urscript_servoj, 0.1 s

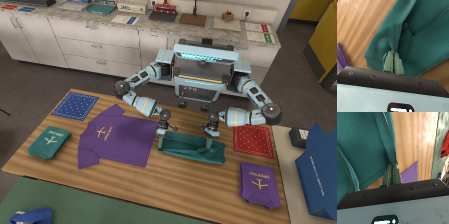R joints 113 44 -112 127 29 -75 10, 505 -175 826, 65 -1 -76, 76 -1 65, 2. L joints 123 33 -121 134 37 -79 52, 444 130 832, 58 -1 -81, -72 -46 -51, 3. Torso joints 390. Base. Camera 1129 -28 1865, -66 -11 -74, -20 98 4
servoj([1.9747, 0.7593, -1.9522, 2.2107, 0.5062, -1.3081, 0.1724]) # right
rq_move(250) # right
servoj([2.1453, 0.5685, -2.1098, 2.3343, 0.6502, -1.3727, 0.9057]) # left
rq_move(248) # left
set_torso([0.390])
set_base([0.000, 0.000, 0.0000])

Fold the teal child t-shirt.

servoj([1.9761, 0.7606, -1.9515, 2.2155, 0.5074, -1.3114, 0.1730]) # right
rq_move(204) # right
servoj([2.1474, 0.5692, -2.1083, 2.3357, 0.6531, -1.3734, 0.9048]) # left
rq_move(199) # left
